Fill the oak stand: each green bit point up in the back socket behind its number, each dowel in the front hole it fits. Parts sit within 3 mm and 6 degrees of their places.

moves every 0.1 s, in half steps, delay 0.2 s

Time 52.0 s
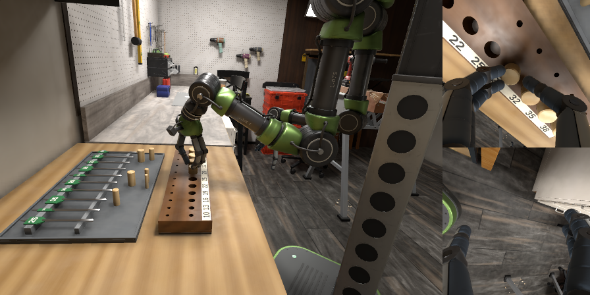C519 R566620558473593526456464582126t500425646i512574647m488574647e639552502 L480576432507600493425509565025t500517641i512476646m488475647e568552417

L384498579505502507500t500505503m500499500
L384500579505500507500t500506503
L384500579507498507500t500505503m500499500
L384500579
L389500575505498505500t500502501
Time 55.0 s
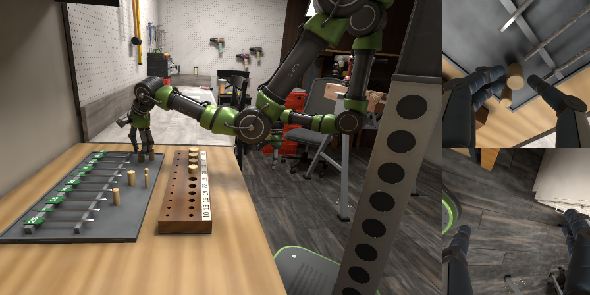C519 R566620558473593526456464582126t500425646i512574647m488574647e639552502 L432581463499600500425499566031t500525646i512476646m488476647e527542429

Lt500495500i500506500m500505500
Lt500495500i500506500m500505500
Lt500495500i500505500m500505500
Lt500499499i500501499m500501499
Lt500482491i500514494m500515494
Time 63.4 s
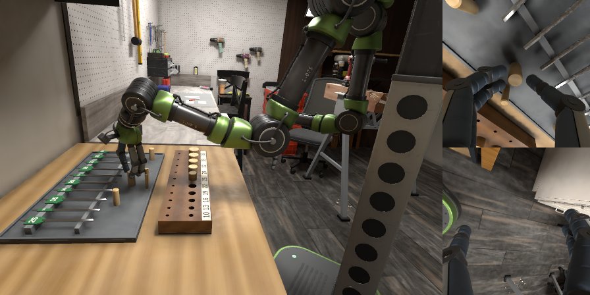C519 R566620558473593526456464582126t500425646i512574647m488574647e639552502 L438580418500600500424500565028t500523646i512478646m488478647e535546414

hold
hold
Lt500494500i500504501m500506500
hold
Lt500494500i500505500m500506500
Lt500494500i500506500m500506500
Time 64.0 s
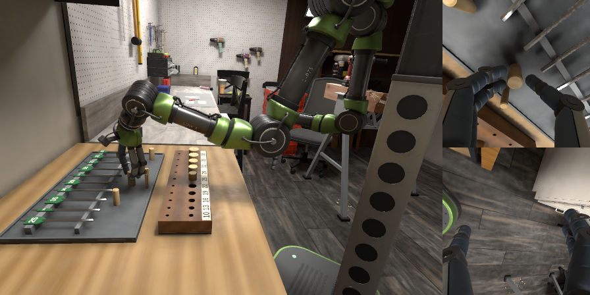C519 R566620558473593526456464582126t500425646i512574647m488574647e639552502 L438582418500600500424500565023t500520646i512480647m488480647e535546414

Lt500494500i500506500m500506500
Lt500498499i500501499m500502499
Lt500482491i500514494m500514494
Lt500466478i500527486m500527486
Lt500458467i500536479m500536478
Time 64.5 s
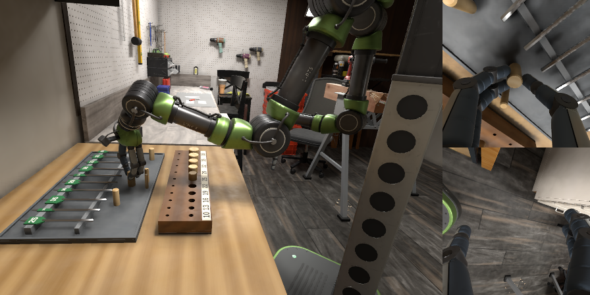C519 R566620558473593526456464582126t500425646i512574647m488574647e639552502 L438581418500600500424500565014t500516646i512484647m488485647e535546414

Lt500460470i500536479
L502488500t500462471i500537478m500537477
L504470501t500463472
L512444498t500463473
L527418494500502500500
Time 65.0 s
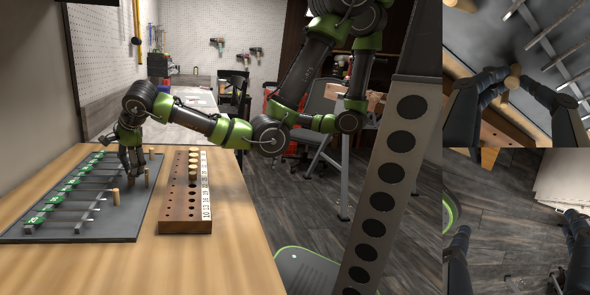C519 R566620558473593526456464582126t500425646i512574647m488574647e639552502 L438581418500600500424500565009t500511643i512484646m488486647e535546414

L555410488498504498500
L588420482
L617442476
L636464473499500496500
L643482470
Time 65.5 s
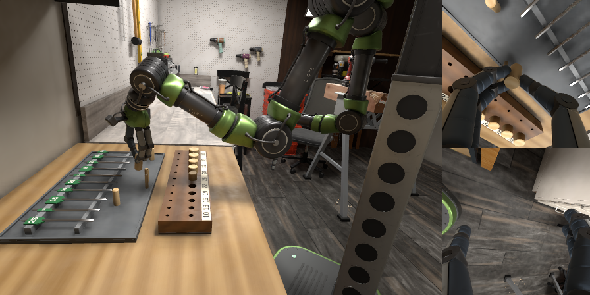C519 R566620558473593526456464582126t500425646i512574647m488574647e639552502 L447566416500600499425501566009t500511643i512484646m488486647e536547414

L644494470499498496500
L638510471499498496500
L623530475497498495500
L596546483
L560552489
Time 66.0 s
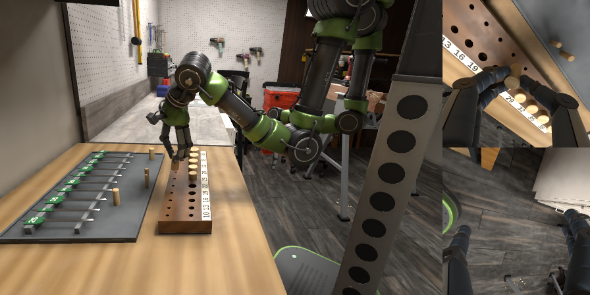C519 R566620558473593526456464582126t500425646i512574647m488574647e639552502 L474564410501600498425502566009t500511643i512484646m488486647e557552415

L529544495
L511528498t500464474i500537477m500538476
hold
hold
hold
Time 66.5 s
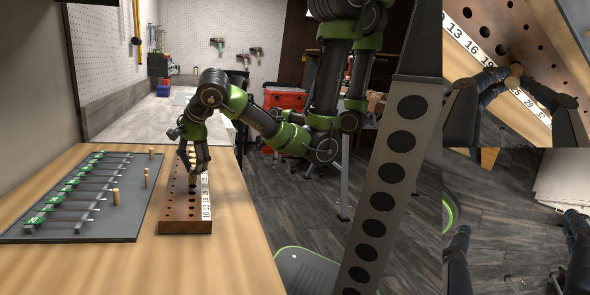C519 R566620558473593526456464582126t500425646i512574647m488574647e639552502 L484572408503600497425504565009t500511643i512485646m488486647e571552418

hold
L500500500497500493500
L498502502496500489500
L498504502492500487500
L498506502492500487500
L498512502494500489500
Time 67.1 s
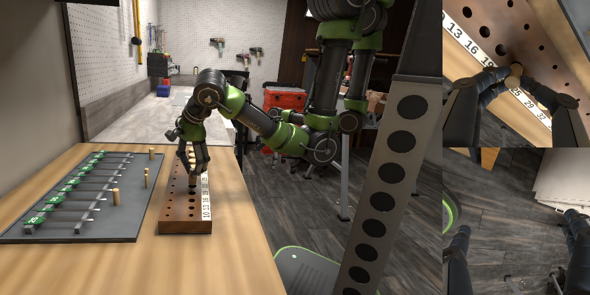C519 R566620558473593526456464582126t500425646i512574647m488574647e639552502 L484573408506600496425508565009t500511643i512485646m488486647e570552418

L500520500
L502524500
L502526500t500464475
L500526500
L500526500
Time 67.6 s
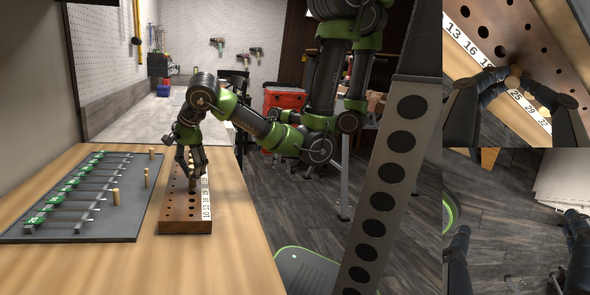C519 R566620558473593526456464582126t500425646i512574647m488574647e639552502 L484576408512599492425515565009t500511643i512485646m488486647e567552417

L502526500
L502526500
L502526500
L502528500
L502530500t500462471i500536479m500536478
